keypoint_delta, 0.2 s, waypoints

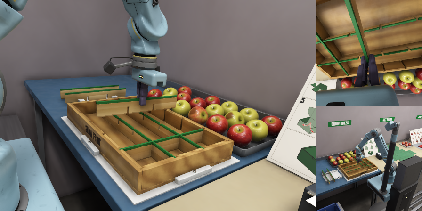R -33 188 631, -3 100 -2, -59 0 81, 4. Base. Camera 299, 2 30 95, 100 -8 0

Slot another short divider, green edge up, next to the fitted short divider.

R518505472499500500504500493 B500500500
